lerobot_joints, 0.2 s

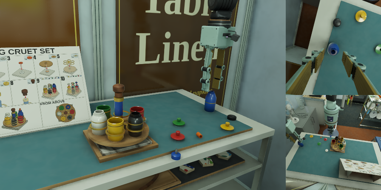R joints 17 44 88 0 48 -27, 852 -250 131, 0 0 -100, -17 98 0, 61. Torso joints 161. Camera 174 451 381, 83 -45 -32, -47 -88 3
{"j1.pos": 16.9, "j2.pos": 43.6, "j3.pos": 88.3, "j4.pos": 0.0, "j5.pos": 48.3, "j6.pos": -26.9, "grip.pos": 35, "t1.pos": 160.9}

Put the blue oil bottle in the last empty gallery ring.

{"j1.pos": 16.9, "j2.pos": 45.4, "j3.pos": 89.2, "j4.pos": 0.1, "j5.pos": 45.5, "j6.pos": -26.9, "grip.pos": 35, "t1.pos": 160.7}
